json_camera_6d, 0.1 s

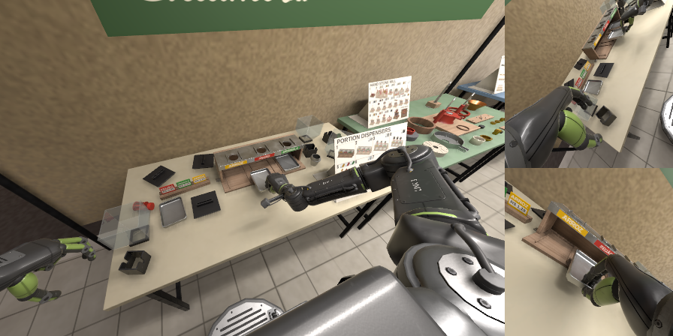R 79 92 769, -12 41 91, -29 -89 36, 0, tips 15 40 124, 24 52 126, 6 54 125, -10 42 56, -22 42 51. L -393 230 365, 0 71 71, -24 69 -69, 59, tips 15 -10 125, 24 -84 125, 6 -84 126, -10 -40 66, -22 -39 60. Base. Head -21 45. Camera 674, 0 -71 -71
{"right": {"position": [0.079, 0.092, 0.769], "rotation": [-0.948, 0.224, -0.226, -0.294, -0.886, 0.358], "gripper": 0.000, "thumb": [0.015, 0.040, 0.124], "index": [0.024, 0.052, 0.126], "middle": [0.006, 0.054, 0.125], "ring": [-0.010, 0.042, 0.056], "little": [-0.022, 0.042, 0.051]}, "left": {"position": [-0.393, 0.230, 0.365], "rotation": [0.971, 0.166, -0.171, -0.238, 0.687, -0.687], "gripper": 0.059, "thumb": [0.015, -0.010, 0.125], "index": [0.024, -0.084, 0.125], "middle": [0.006, -0.084, 0.126], "ring": [-0.010, -0.040, 0.066], "little": [-0.022, -0.039, 0.060]}, "base": [0.000, 0.000, 0.000], "head": [-0.375, 0.782]}

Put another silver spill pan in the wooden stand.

{"right": {"position": [0.104, 0.065, 0.803], "rotation": [-0.936, 0.243, -0.253, -0.322, -0.883, 0.341], "gripper": 0.000, "thumb": [0.017, 0.058, 0.117], "index": [0.021, 0.043, 0.121], "middle": [0.006, 0.045, 0.121], "ring": [-0.011, 0.042, 0.057], "little": [-0.021, 0.042, 0.051]}, "left": {"position": [-0.393, 0.230, 0.365], "rotation": [0.971, 0.167, -0.170, -0.238, 0.686, -0.688], "gripper": 0.059, "thumb": [0.015, -0.010, 0.125], "index": [0.024, -0.084, 0.125], "middle": [0.006, -0.085, 0.126], "ring": [-0.010, -0.040, 0.065], "little": [-0.021, -0.039, 0.059]}, "base": [0.000, 0.000, 0.000], "head": [-0.375, 0.782]}
